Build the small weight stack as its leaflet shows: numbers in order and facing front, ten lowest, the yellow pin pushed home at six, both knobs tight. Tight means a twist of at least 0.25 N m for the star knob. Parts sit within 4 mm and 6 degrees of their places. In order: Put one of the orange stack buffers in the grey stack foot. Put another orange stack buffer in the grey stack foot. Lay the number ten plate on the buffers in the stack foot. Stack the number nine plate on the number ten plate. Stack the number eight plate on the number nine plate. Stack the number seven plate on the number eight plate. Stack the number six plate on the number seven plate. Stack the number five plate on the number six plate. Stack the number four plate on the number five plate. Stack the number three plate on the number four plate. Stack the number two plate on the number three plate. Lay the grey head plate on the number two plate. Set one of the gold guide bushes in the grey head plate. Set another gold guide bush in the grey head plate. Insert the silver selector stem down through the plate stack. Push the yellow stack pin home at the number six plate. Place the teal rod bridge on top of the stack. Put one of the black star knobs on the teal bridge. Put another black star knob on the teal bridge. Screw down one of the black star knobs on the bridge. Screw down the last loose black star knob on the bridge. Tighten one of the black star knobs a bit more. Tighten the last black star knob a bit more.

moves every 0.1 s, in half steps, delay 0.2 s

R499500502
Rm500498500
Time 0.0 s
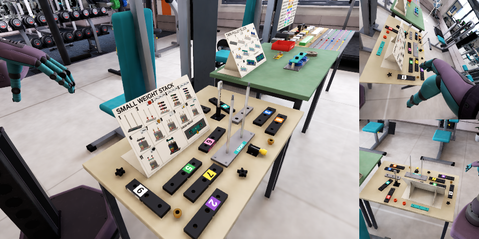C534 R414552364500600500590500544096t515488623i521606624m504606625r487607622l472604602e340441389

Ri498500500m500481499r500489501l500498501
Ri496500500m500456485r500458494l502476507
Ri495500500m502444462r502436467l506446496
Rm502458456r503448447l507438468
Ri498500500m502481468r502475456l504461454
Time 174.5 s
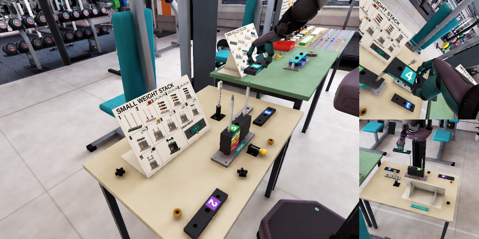C534 R573575454504599510423496564040t514519624i524573625m507574625r490543556l478542551e640454406

Rt505542484 B488558500
R504496499 B489553501
B491544501
B494532500
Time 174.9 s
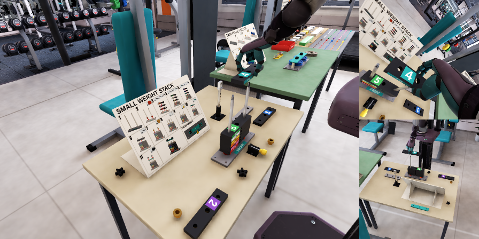C534 R557575433504599510423496564040t515519625i524573625m507574625r490543556l478542551e625454386

B497517500
hold
hold
hold
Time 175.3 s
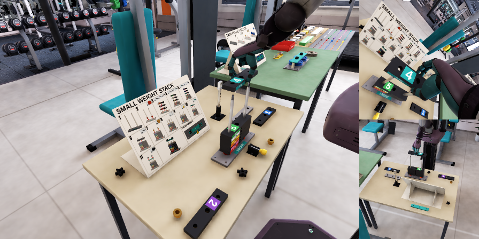C534 R551575426504599510423496564040t516519625i524573625m507573625r490543556l478542551e619454379

hold
hold
hold
hold
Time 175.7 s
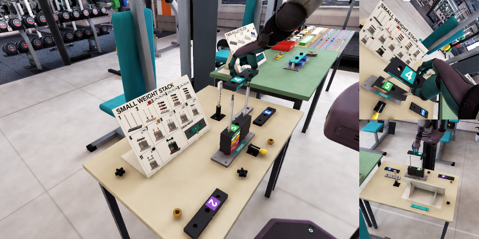C534 R551575427504599510423496564040t515519625i524573625m507573625r490543556l478542551e619454380

hold
R502492499
hold
hold
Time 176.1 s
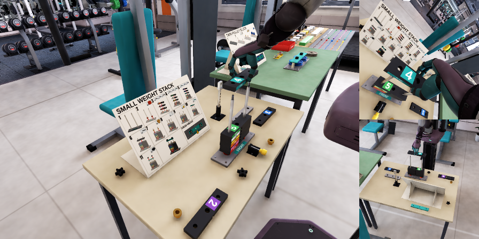C534 R551575427504599510423496564040t515519625i524573625m507573625r490543556l478542551e619454380

R504496499
hold
hold
hold
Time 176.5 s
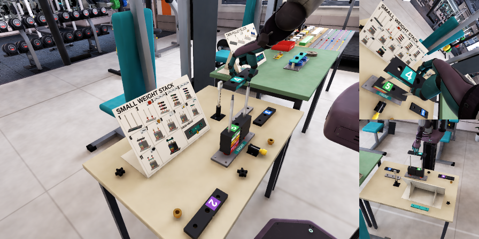C534 R551574427504599510423496564040t515519625i524573625m507573625r490543556l478542551e619454379

R506498502
R509504505
R512514508
R513522506500502500500
R511528505
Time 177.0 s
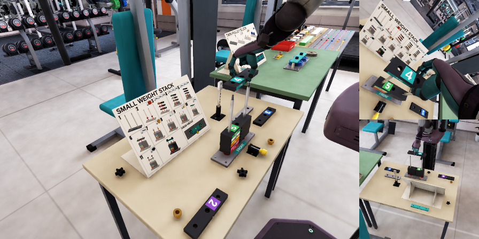C534 R552575427504599510423496564040t515519625i524573625m507574625r490543556l478542551e619454381

R508528502
R504528499
R503526497
R502524499
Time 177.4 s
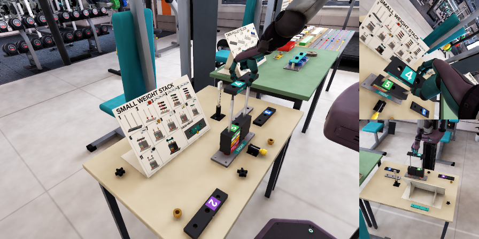C534 R553581428504599510424496565040t515519625i524573625m507574625r490543556l478542551e618456389

R504524499
R504524499
R502526499
R502534499
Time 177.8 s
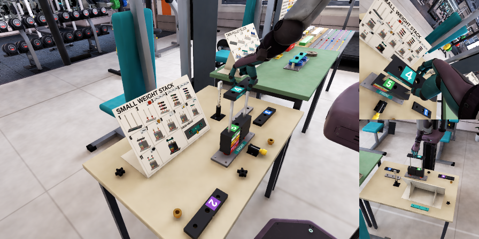C534 R553586428504599510424496565040t515519625i524573625m507573625r490543556l478542551e617459397

R502546499
R502568499
R502586499
R502602499e468606620
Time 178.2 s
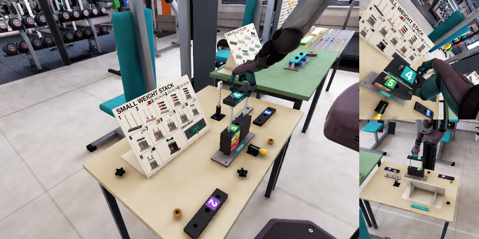C534 R553593428504599510424496565040t516519625i524573625m507573625r490543556l478542551e614466408

R502606499
R502602499
R502588499
R502566499
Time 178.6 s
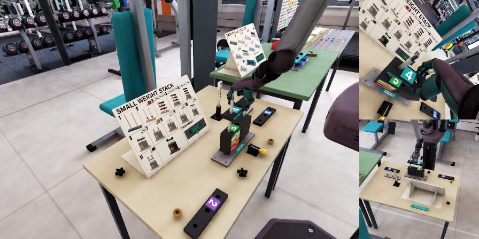C534 R553609428504599510424497565040t516519625i524573625m507573625r490543556l478542551e610479424

R505546497
R502526499
R502512499
hold
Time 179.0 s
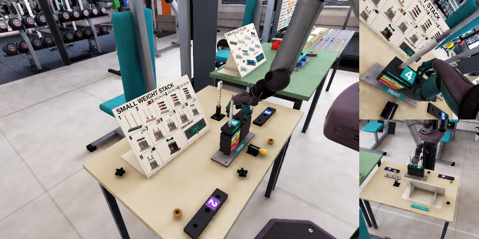C534 R553623428504599510424496565040t516519625i524573625m507573625r490543556l478542551e605496435

R502502499t502533490i498483496m499484495
Rt500512498i499494499m500494499
R502502499t500499500i500501500m500501500
Rt500497500i500503500m500503500
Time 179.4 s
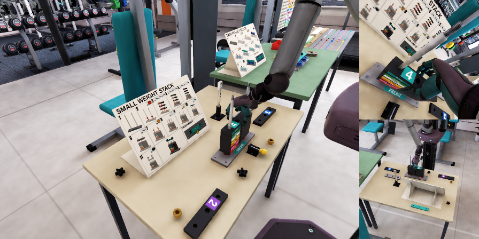C534 R553625428504599510424496565040t515518625i524574625m506574625r490543556l478542551e605496435

Rt500495500i500505500m500505500
Rt500490500i500510500m500510500r500498503l500499501
Rt500494500i500508500m500508500r500499503l501498505
Rt500498500i500502500m500503500r500498506l500499504
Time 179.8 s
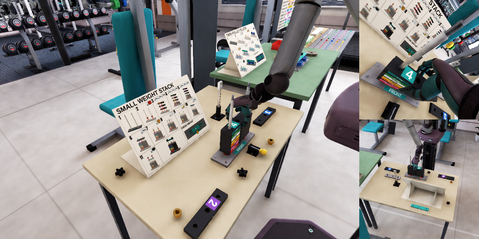C534 R553625428504599510424496565052t515513625i524580626m507580626r490543557l478541551e605497435

Rr500500504l500499503
Rt500502500m500498500l500500502
Rr500500502
Rr500500502l501500502
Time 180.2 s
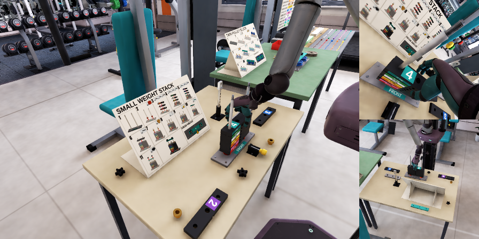C534 R553625428504599510424496565056t515511625i524582626m507582626r490541563l478540557e605497435

Rr500500502
Rr500500502l501500502
hold
Rr500499501
Rr500499501
R501496498l500499501
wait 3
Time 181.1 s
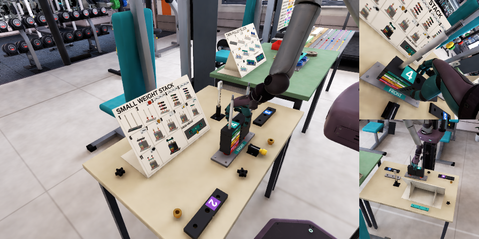C534 R553625428504599510424496565056t515511625i524582626m507582626r490540566l479539559e605497435

R502490501
R502480501e509482490
R502456499500508500500e510456474
R502434499500516500500t500497500i500503500m500503500e507432454
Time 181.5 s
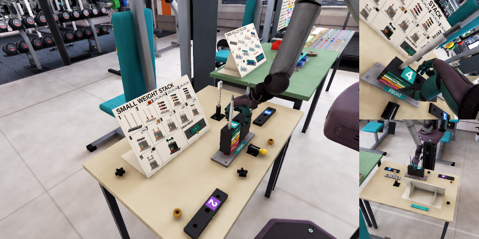C534 R553623428504599510424496565056t515511625i524582626m507582626r490540566l479539560e605495434

R502402501501532498500e501400423
R500382500501546498500e500382396
R500364500501560498500e504374370
R501356498500570500500e513382358
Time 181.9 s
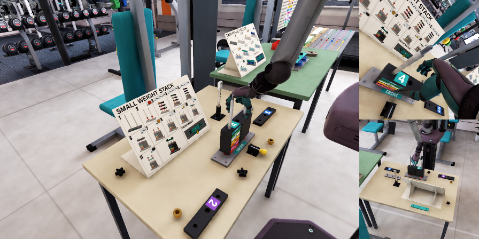C534 R553609429506599510435496576061t515509625i524584626m507585626r490540566l479539560e606481424

R499352498500574500500e527400362
R501352498500576500500e535422379
R507360504500576500500e538444403
R517374513498576499500
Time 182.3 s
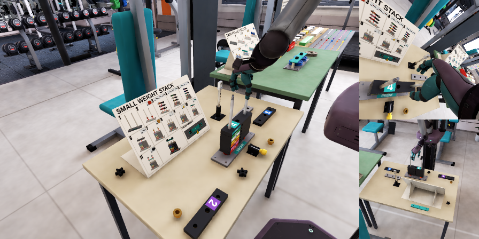C534 R553585429509599507471495596061t515509625i524585626m507585626r490540566l479539560e610463401

R536402533498578499500
R555430555496578499500
R578460578499578498500
R593482595499578498500
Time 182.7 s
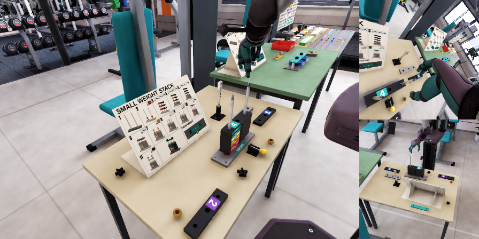C534 R556568432511599503510496599061t515509625i524585626m507585626r490540566l479539560e614458392

R597506598499576498500
R593528595500576500500
R584556586500576500500
R572580575501576498500
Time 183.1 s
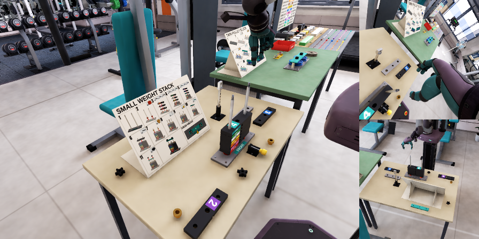C534 R571566447511599497553497585061t515509625i524585626m507585626r490540566l479539560e616459395

R565602564501576498500
R557616556501576498500
R554624553500576500500
R554628551500576500500
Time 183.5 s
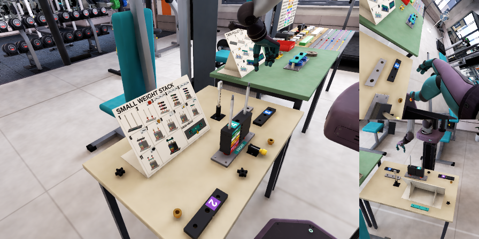C534 R584582461508599491587497548061t515509625i524585626m507585626r490540566l479539560e611471415

R554628551500576500500
R554628551501576498500
R552628550501576498500
R552628550500576500500
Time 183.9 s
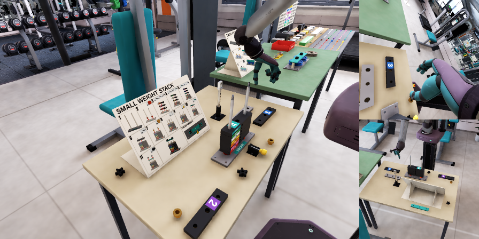C534 R592604470504599488600497505061t515509625i524585626m507585626r490540566l479539560e608490432

R552628550502576501500
R553626548502576501500
R548618545502570501500
R543604539500560500500e540636534
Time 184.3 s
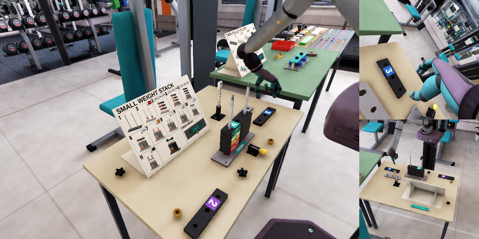C534 R600626479499599487592496461061t515509625i524585626m507585626r490540566l479539560e611513444

R534578528499546502500e540608522
R522554519501532502500
R512528510502518501500
hold
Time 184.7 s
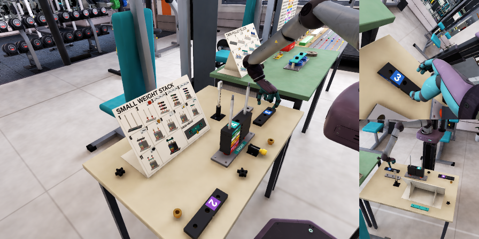C534 R606641485494599488576496435061t515509625i524585626m507585626r490540566l479539560e617532448

hold
hold
hold
hold
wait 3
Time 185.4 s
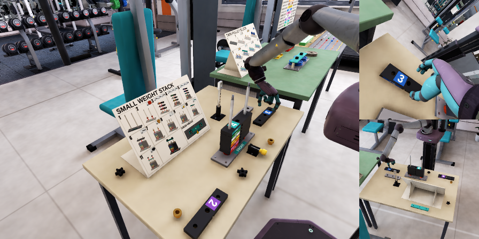C534 R607643485494599489574496433061t515509625i524585626m507585626r490540566l479539560e618535449

hold
R499498498
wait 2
R501506496t500504500i500498500m500498500
R501514496t500515499i499493500m500493499r500500498l500501498
R501530496t500506500i499497500m500497500r500500499l500501500
R501542498t501518497i499490499m499490498r500500498l501501498
R499548498t500494500i500502500m500501500r500500501l501500501
R499548498m500502500
